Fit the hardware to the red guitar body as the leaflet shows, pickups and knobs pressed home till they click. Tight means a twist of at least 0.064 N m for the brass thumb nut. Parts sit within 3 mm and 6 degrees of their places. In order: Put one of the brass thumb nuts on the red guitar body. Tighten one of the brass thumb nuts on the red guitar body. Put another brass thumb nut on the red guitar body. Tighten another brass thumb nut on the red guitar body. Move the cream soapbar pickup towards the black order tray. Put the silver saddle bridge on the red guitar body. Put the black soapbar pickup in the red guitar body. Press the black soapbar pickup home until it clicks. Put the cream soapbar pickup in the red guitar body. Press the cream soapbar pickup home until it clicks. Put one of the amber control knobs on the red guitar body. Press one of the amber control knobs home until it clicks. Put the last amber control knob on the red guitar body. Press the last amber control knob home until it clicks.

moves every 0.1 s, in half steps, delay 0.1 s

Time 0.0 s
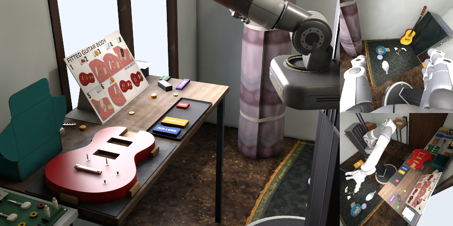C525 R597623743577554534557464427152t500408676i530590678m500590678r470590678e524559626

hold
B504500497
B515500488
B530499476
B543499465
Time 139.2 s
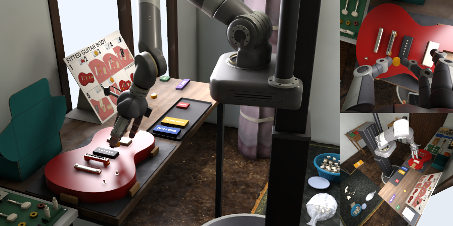C525 R454676572455589495517514597020t500477675i530596676m500520677r470596676e491551655

R536502408518480504500e457498380
R529514428515484504500e464510397
R520524450511490502500e471522422
R511530474506496501500e478526454
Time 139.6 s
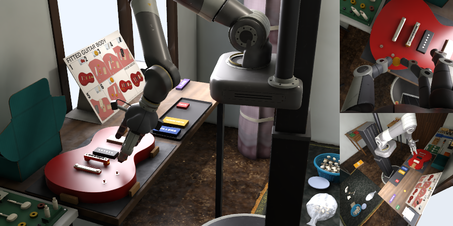C525 R461678555453588500503502600020t500477675i530596676m500520677r470596676e481551630

R504528492e484524482
R503520500
R500510503
R498504501
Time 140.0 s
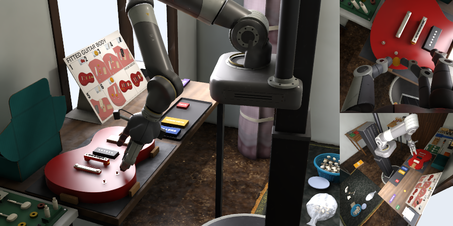C525 R462683553453588501503500600020t500477675i530596676m500520677r470596676e477556623

R500502500
hold
hold
R487502500
R473504498
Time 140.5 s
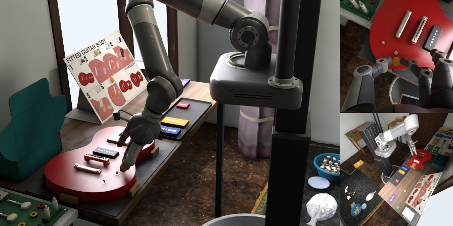C525 R462683553453588501503501600020t500477675i530596676m500520677r470596676e477556623

R469504498
R473504500
R483504500e496510508
R493504500e496510505
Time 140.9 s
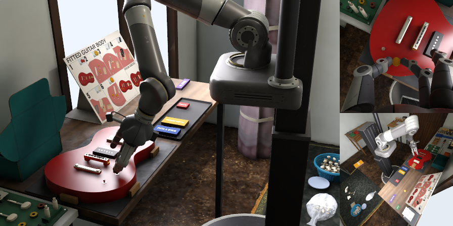C525 R456684552453588501502500600020t500477675i530596676m500520677r470596676e476558624

R500506500e496508501
R503508500
R500512500
R500514500
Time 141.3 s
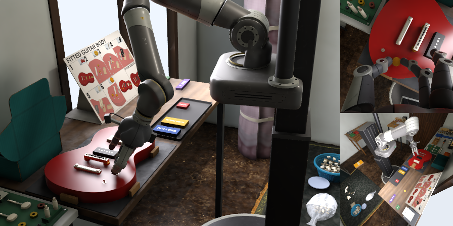C525 R455686552453588501502500600020t500477675i530596676m500520677r470596676e475560625

R500508500
hold
hold
R500500500500500500500
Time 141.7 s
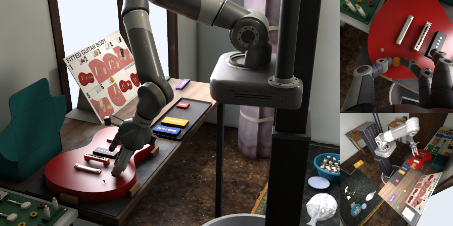C525 R455687552453588501502500600020t500477675i530596676m500520677r470596676e475561624

hold
hold
hold
Rt500508497i500499500m500488496
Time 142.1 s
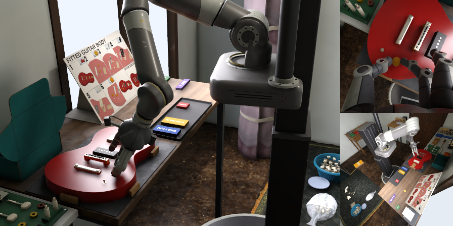C525 R455687552453588502502499600020t500477675i530596676m500520677r470596676e475560623

Rt500503499m500495499
Rt500499500i500501500m500501500
Rt500498500i500501500m500502500
Rt500497500m500503500
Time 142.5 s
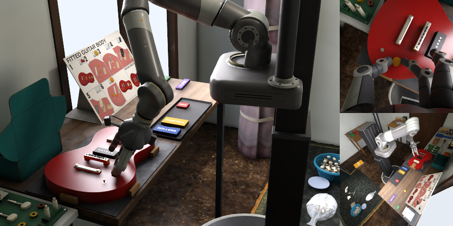C525 R455687552453588502502499600022t500477676i530595676m500522678r470596676e475560623

Rt500497500
hold
hold
hold
hold
